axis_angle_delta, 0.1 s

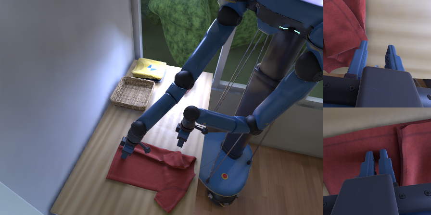R 728 -107 20, 36 -13 -92, -68 -71 -17, 11. L 450 3 72, 11 -4 -99, -82 -57 -7, 34. Base. Camera 883 456 1036, -37 -55 -75, -85 52 3

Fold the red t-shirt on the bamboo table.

right position: -0.1 0.0 -0.2; rotation: 0.44 0.87 -0.22 0.2; gripper: 1.2
left position: 0.6 0.9 0.4; rotation: 0.07 0.00 -1.00 7.5; gripper: 3.1
base: 0.0 0.0 0.0
